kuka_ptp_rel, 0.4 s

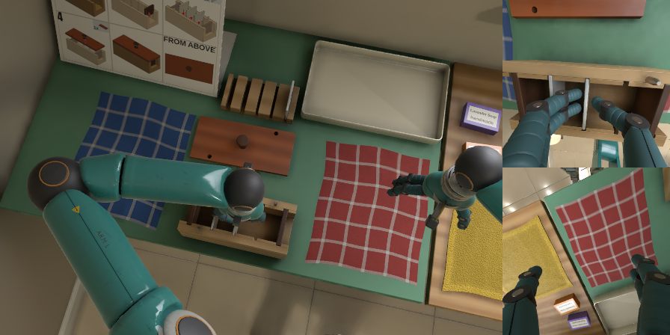R joints 105 34 -82 80 97 -83 -22, 507 -12 166, 0 0 -100, 0 100 0, 126, tips 0 -75 146, 12 74 147, -12 74 147. L joints 48 86 -48 136 -102 85 -9, 309 314 83, -1 8 -100, 31 -95 -8, 13, tips 0 16 145, 12 -15 147, -12 -15 146. Torso joints 464. Base. Camera 129 166 1121, 26 17 -95, 51 -86 -1

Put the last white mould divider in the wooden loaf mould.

R: PTP_REL {A1 -0.01, A2 -0.07, A3 -0.01, A4 -0.14, A5 0.01, A6 -0.01, A7 -0.07}
L: PTP_REL {A1 6.30, A2 1.12, A3 4.13, A4 -4.00, A5 8.90, A6 5.10, A7 -3.95}
L: GRIP(13.4)
L: SET_middle({middle_x 0.0, middle_y 0.7, middle_z 0.8})
